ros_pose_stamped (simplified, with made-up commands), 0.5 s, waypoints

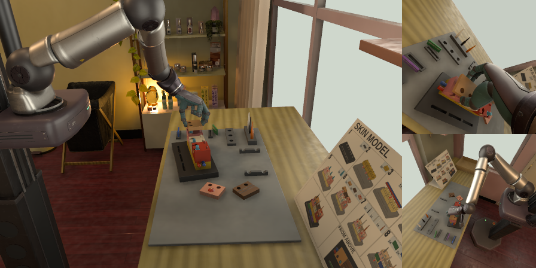R 479 263 136, 3 -17 -99, 98 20 -1, 47, tips 15 15 124, 24 78 125, 6 78 125, -10 43 56, -22 42 51. Base. Camera 516 -834 615, -1 90 -43, 100 -1 -4
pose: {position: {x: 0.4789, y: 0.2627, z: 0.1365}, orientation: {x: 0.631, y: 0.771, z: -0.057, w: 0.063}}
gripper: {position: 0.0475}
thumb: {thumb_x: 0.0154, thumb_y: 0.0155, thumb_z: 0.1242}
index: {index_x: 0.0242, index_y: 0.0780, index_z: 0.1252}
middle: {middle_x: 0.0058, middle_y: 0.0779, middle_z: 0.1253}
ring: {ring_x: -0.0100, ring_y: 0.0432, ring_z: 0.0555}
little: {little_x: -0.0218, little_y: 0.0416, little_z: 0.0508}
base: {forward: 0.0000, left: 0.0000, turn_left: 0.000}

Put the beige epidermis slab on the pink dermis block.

pose: {position: {x: 0.4795, y: 0.2631, z: 0.1235}, orientation: {x: 0.631, y: 0.771, z: -0.057, w: 0.063}}
gripper: {position: 0.0330}
thumb: {thumb_x: 0.0171, thumb_y: 0.0457, thumb_z: 0.1161}
index: {index_x: 0.0226, index_y: 0.0618, index_z: 0.1223}
middle: {middle_x: 0.0059, middle_y: 0.0626, middle_z: 0.1204}
ring: {ring_x: -0.0102, ring_y: 0.0435, ring_z: 0.0553}
little: {little_x: -0.0214, little_y: 0.0416, little_z: 0.0508}
base: {forward: -0.0001, left: 0.0000, turn_left: 0.000}
